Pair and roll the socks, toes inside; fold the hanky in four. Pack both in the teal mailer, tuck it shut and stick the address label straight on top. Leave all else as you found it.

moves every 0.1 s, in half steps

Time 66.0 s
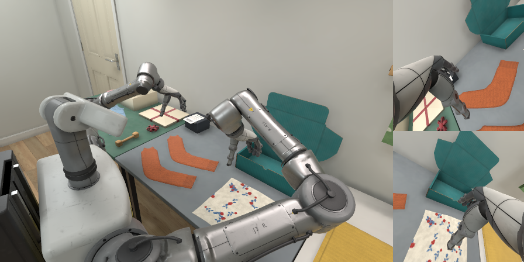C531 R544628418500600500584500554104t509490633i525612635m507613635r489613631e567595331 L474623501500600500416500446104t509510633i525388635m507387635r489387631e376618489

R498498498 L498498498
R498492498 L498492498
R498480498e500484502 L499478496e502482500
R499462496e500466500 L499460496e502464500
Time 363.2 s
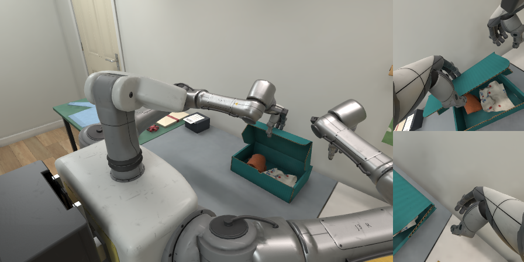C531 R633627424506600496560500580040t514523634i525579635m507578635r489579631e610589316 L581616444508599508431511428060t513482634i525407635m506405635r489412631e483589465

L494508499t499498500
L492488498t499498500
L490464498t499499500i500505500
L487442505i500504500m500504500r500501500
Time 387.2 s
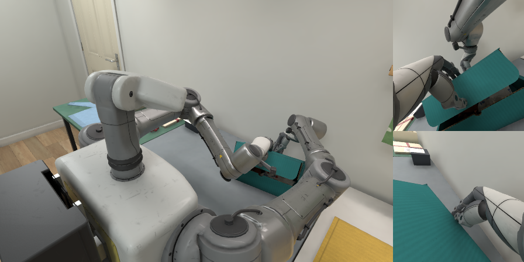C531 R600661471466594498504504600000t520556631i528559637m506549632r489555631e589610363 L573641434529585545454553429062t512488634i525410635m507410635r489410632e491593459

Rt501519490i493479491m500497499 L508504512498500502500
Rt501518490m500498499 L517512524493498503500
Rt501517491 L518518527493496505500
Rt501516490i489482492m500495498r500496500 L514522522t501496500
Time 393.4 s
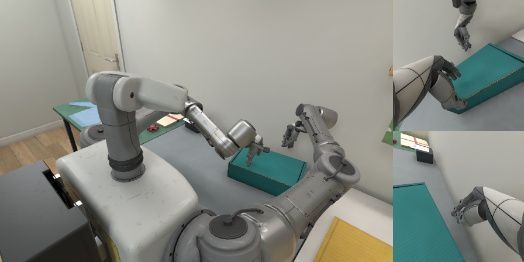C531 R610649467484599498492501600000t520558629i530556636m506547631r489555631e591603362 L562643435508599513448516416062t512488634i525410635m507410635r489410632e479592467

R510456455505480468500t501515492i492480492m500500499 L496498499
R508458448504476474500t501515492m500499500
R510460441504470484500t500513492i491485493m500499500
R510462430501462494500t500512493i491486493m500500501e522484456
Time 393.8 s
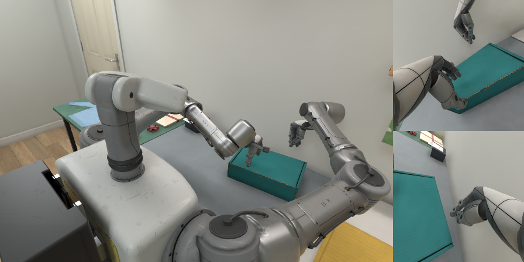C531 R613640456501600500473500596000t520559629i530555636m506547631r489555631e600600349 L561643435508599513448516416062t512488634i525410635m507410635r489410632e478592467

R507470434500464500500t500508496i491488495m500502501e517482469
R503482462500478502500t500511494i492485493m500501500e505494487
R497494487t500511494e497502503
Rt500512494i493481492
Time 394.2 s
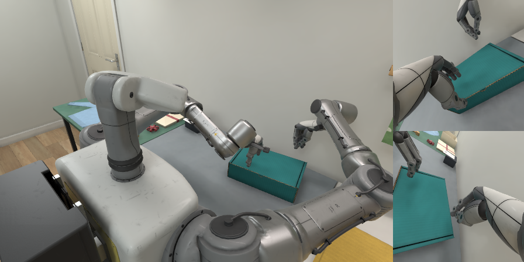C531 R614637449500600500460500592000t520559629i531555635m506547631r489555631e603598343 L561643435508599513448516416062t512488634i525410635m507410635r489410632e478592467

Rt500513493i491483493m500499500
R498496500t500513492
Rt500511494i491485494m500499500
Rt499507496i492488494m500501500
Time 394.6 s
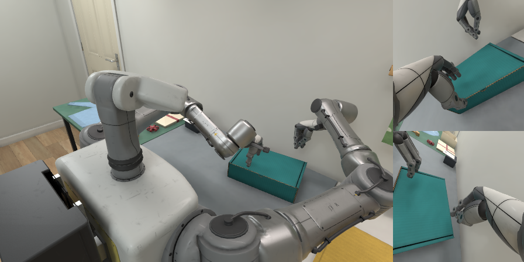C531 R614637449500600500461500592000t520559629i530555636m506547632r489555631e603598344 L561643435508599513448516416062t512488634i525410635m507410635r489410632e479592467

Rt499507497
Rt500508496i493485494
Rt500513492i492482492m500499499
Rt500511494i492483493m500499500 L498498500
Rt500510494
Rt500512493i492482492
Rt500509495i492485493m500501500
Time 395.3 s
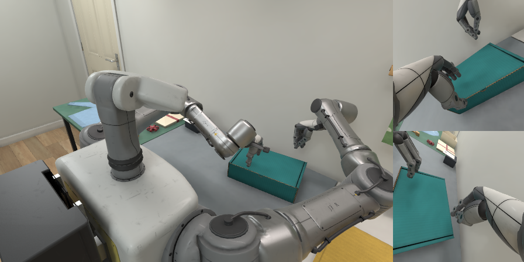C531 R614637449500600500461500592000t521560629i529557636m506547632r489555631e603598344 L561643435508599513448516416062t512488634i525410635m507410635r489410632e479592467

Rt500509495
Rt500510494i492482492m500501500
Rt501514492i492479491m500498500
Rt501515491m500498499
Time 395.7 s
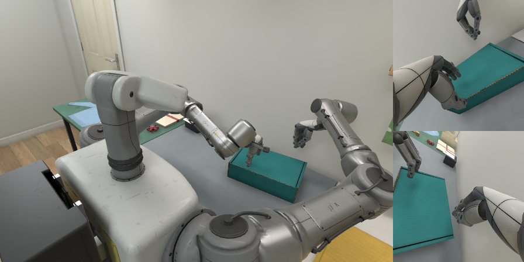C531 R614637449500600500461500592000t520558629i526562637m506547631r489555631e603598344 L561643435508599513448516416062t512488634i525410635m507410635r489410632e479592467

Rt501517490i494475489 Li500499500m500501500
Rt500512494i494478491m500501500 Lt499505501i498494501m499512496r500506499
Rt500513493 Lt498512501i495486501m499531481r499522489
Rt500513493m500500501 Lt497517500i494484500m499538461r500544467
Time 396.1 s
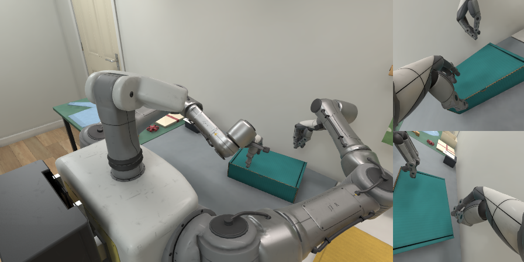C531 R614637449500600500461500592000t520559629i529559637m506547631r489555631e603598344 L561643435508599513448516416064t511496635i522400636m506432624r488425626e478592467

Rt500513492 Lt497517499i493487499m500530456r500540449
Rt500513493 Li496491498m501512466r502523455
Rt500509495i493483493m500501500 Lm501503483
Rt500508496 Lm501500492r501502491
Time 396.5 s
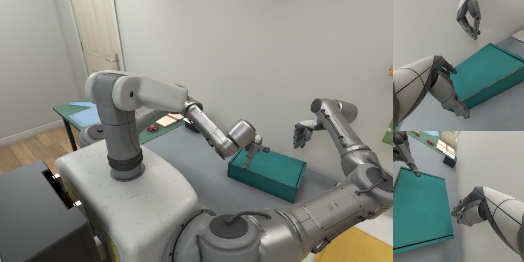C531 R614637449500600500461500592000t520559629i529559637m506547632r489555631e603598344 L561643435508599513448516416072t509509633i517391635m506452582r489457576e479592467

Rt500509496 Lt500501500r500500495
Rt500512494i492481492m500500499
Rt500512493
Rt500508495i492484493m500501500
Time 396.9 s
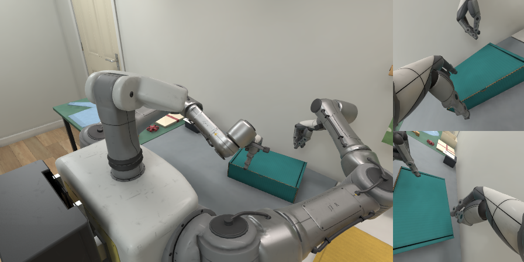C531 R614637449500600500461500592000t521560629i531555636m506547631r489555631e603598344 L561643435508599513448516416072t509510633i517391635m507453580r489457572e479592467

Rt500510495i491485494m500500501 L496498501t501497501i499500500
Rt501515491i491483492m500498500 L478500524503504497500t501493501i500503500
Rt501515491i491481491 L455500551508506492500t502490501i500506500
Rt500508496i493483493m500501501 L439500570513508489500t502489500i500509500e408504544
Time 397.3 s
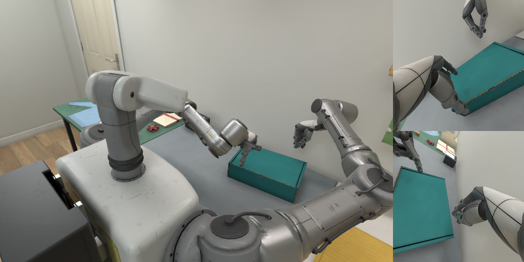C531 R615637449500600500461500592000t520559629i529559637m506546631r489555631e603598344 L556643442512598517447521418061t510502634i516396636m507453580r489457572e472592471

Rt500509495i495479492m500502501 L436500574513508489500t502490500i500510500e400500541
Rt500509495m500501500 L438502572513508489500t502491500i500510500e397504536
Rt500510495 L438502572513508489500t502490500i500511500e393506529
R498498498t500511494i493481492 L438502572513508489500t502490500i500511500e387506525
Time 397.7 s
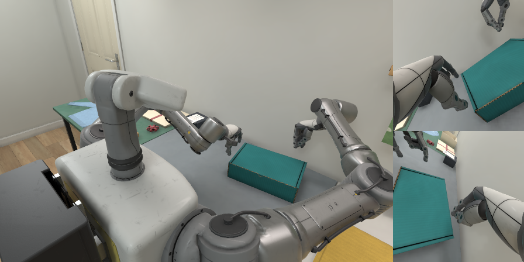C531 R614637449500600500461500592000t520558629i529559637m506547631r489555631e602598344 L544643458521594525444533424043t512490634i516409636m507453580r489457572e451592478

Rt500512493i492480491 L438504572513508489500t502490500i500511500e387510517
Rt500513493m500499500 L438502572513508489500t502490500i500506500e390506507
Rt500513493 L438502572513508489500i500505500e386500505
Rt501514492i493479491 L438502572513508489500t500499500i500504500
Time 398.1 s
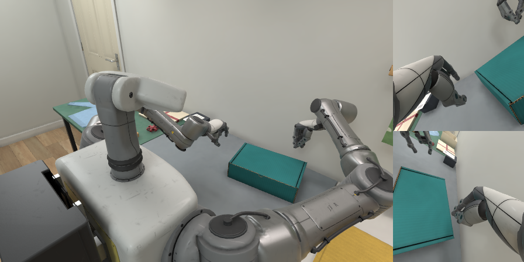C531 R614637449500600500461500592000t520558629i528560637m506547631r489555631e603598344 L532644473530590532443544431028t514479634i516418636m507453580r489457572e427593480

Rt500512493i493480491m500501500 L438502572513508489500t500499500
Rt500511494 L440502572513508489500t500501500
Rt501516491i496475489m500500499 L440502572513508489500t500494499i500508499m500500499r500499498e402496480
Rt501519490i501472489 L440502572513508489500t500499500i499500500m500500501r500499500e411494475
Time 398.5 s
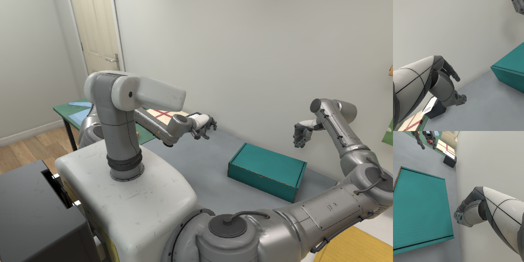C531 R614637449500600500461500592000t520556630i521564637m506546630r489555631e602598344 L520644489539584538442555439023t514478634i517424635m507453579r489456571e405593477

Rt501519490 L438502572513508487500t500499500i500499500m500500501e418492473
Rt501518490 L440502572511508486500r500500501
Rt501518490 L440502572511508486500
Rt501518490 L440500572513508489500
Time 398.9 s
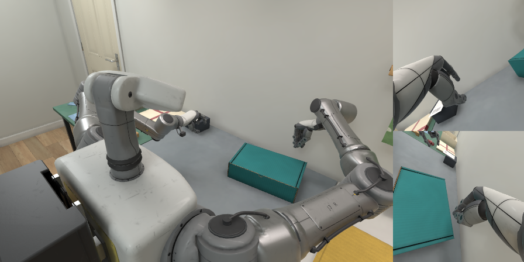C531 R614637449500600500461500592000t520557630i525563638m506546630r489555631e602598344 L509645502547577543444563447025t514478634i517421636m507453581r489456571e389591471

Rt501518490 L441502571513508489500
Rt501518490 L460502548508506492500
Rt501518490 L483500521
Rt501518490
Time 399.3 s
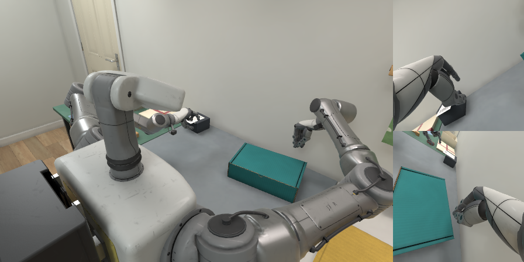C531 R614637449500600500461500592000t520557630i525563638m506546630r489555631e602598344 L501645513553572545446569453025t514478634i517421636m507453581r489456571e381591467

Rt501518490
Rt501518490
Rt501518490
Rt501518490
Rt501518490 L501496494
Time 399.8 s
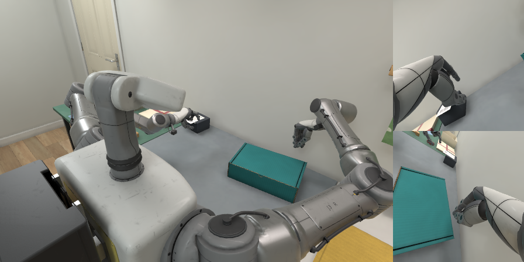C531 R614637449500600500461500592000t520557630i525563638m506546630r489555631e602598344 L501645513553572545446569453025t514478634i517421636m507453581r489456571e381591467

Rt501518490
Rt501518490
Rt501518490
Rt501518490
Rt501518490 B500502500
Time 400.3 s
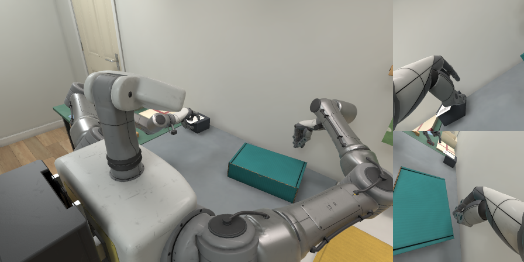C531 R614637449500600500461500592000t520557630i525563638m506546630r489555631e602598344 L501645513553572545446569453025t514478634i517421636m507453581r489456571e381591467

Rt501518490 B500512500
Rt501518490 B500526500
Rt501518490 B500541500
Rt501518490 B500551501
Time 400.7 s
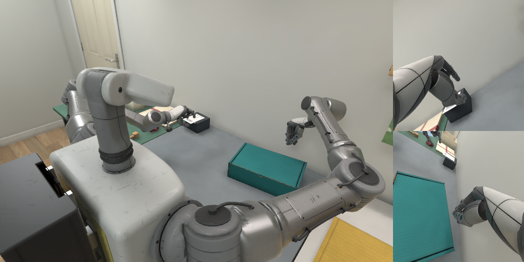C531 R608637455499600500461499592000t520557630i525563638m506546630r489555631e596598350 L495644518553572545446569453025t514478634i517421636m507453581r489456571e374591473

Rt501518490 B500557501
Rt501518490 B500556500
Rt501518490 B500550500
Rt501518490 B500540500
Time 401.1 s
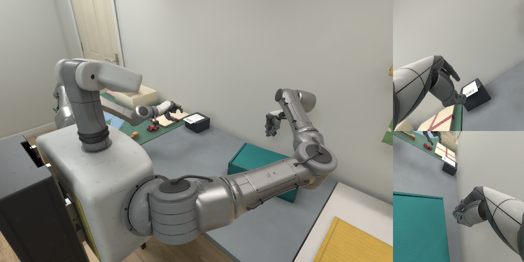C531 R590637472500600500460500592000t520557630i525563638m506546630r489555631e579598366 L477645535553572545446569452025t514478634i517421636m507453581r489456571e358591489

Rt501518490 B500526501
Rt501518490
Rt501518490
Rt501518490
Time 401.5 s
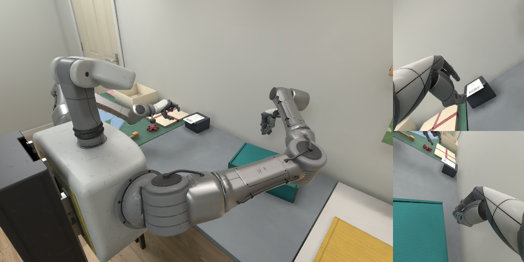C531 R586637476500600500460500592000t520557630i525563638m506546630r489555631e575598370 L472645539553572545446569453025t514478634i517421636m507453581r489456571e353591493

Rt501518490
Rt501518490
Rt501518490
Rt501518490
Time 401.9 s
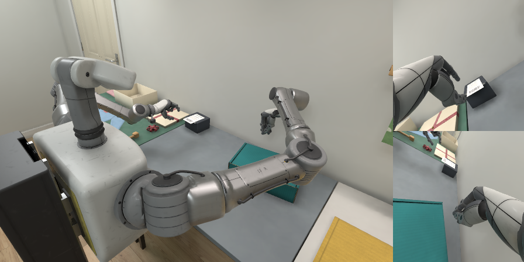C531 R585637477500600500460500592000t520557630i525563638m506546630r489555631e574598371 L472645540553572545446569452025t514478634i517421636m507453581r489456571e353591493

Rt501518490
Rt501518490
Rt501518490
Rt501518490
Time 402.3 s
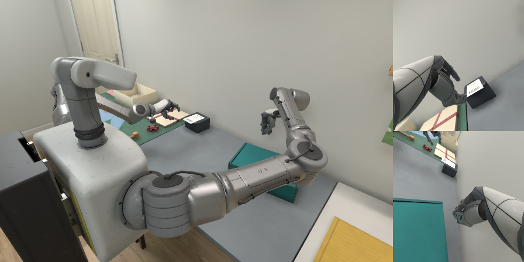C531 R586637476500600500460500592000t520557630i525563638m506546630r489555631e574598371 L473645539553572545446569453025t514478634i517421636m507453581r489456571e353591493

Rt501518490 L507508504
Rt501518490 L520522513502500498500
Rt501518490 L528532519
Rt501518490 L530532521502500498500
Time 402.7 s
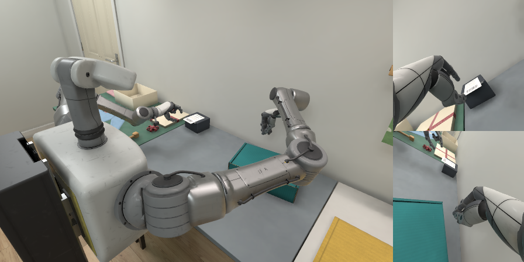C531 R586637476500600500460500592000t520557630i525563638m506546630r489555631e574598371 L476649542553571546446570453025t514478634i517421636m507453581r489456571e357596495

Rt501518490 L530532521503500497500
Rt501518490 L528532519
Rt501518490 L520522513502500498500
Rt501518490
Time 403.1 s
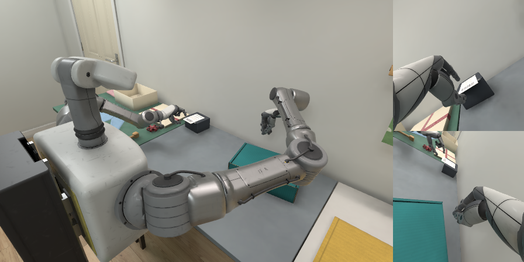C531 R586637476500600500460500592000t520557630i525563638m506546630r489555631e574598371 L482656547554570547447572454025t514478634i517421636m507453581r489456571e362603498

Rt501518490 L500498498
Rt501518490
Rt501518490i497476491m500500501 Lt500499500i500501500
Rt500513493i497479492m500503502r500502500 L510510500505498495500t501496500i500504500
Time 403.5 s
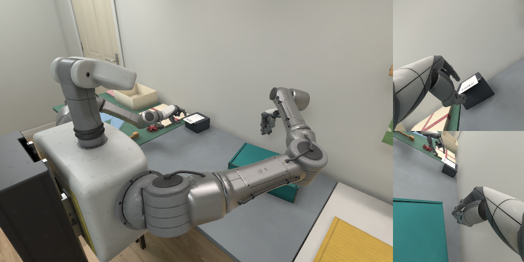C531 R586637476500600500460500592000t520558630i530559637m506546631r489555631e574598370 L482656547555569547448572455024t514478634i517421636m507453581r489456571e362604498

Rt498496500i497492496m501512504r500508500 L523524505510498490500t501495500i500505500e533542510
Rt496478504i494508499m501518504r500511500 L531530509511498488500i500505500e542546512
Rt496477504i497506498m500515503r500511500 L530522513509498490500t501496500i500505500e539542509
Rt496478505i499508499m500509501r500507500 L527512515i500505500
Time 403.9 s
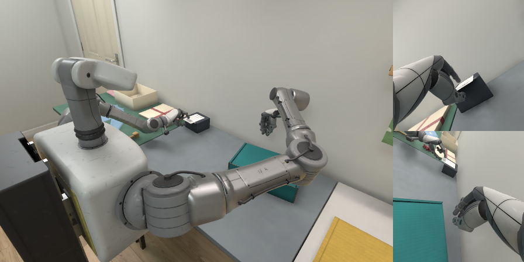C531 R586637476500600500460500592008t517539633i525564635m506563635r489567631e574598371 L488661550559562552454579459016t515472634i517427636m507453581r489456571e369611500

Ri500506500m500507501 L523506516t501497500i500505500
L516502510t501497500i500505500
L507498504t501496500i500506500
Li500506500
